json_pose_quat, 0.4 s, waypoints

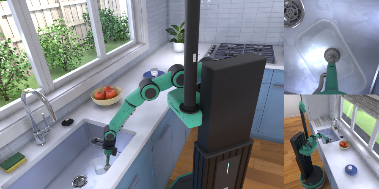R 153 595 696, 4 21 -98, 87 -48 -7, 40. Camera -718 571 1632, 85 -23 -48, -31 -95 -9
{"arm": {"position": [0.153, 0.595, 0.696], "rotation": [0.082, -0.857, -0.503, -0.074], "gripper": 0.040}}

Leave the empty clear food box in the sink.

{"arm": {"position": [0.153, 0.592, 0.717], "rotation": [0.085, -0.857, -0.503, -0.075]}}
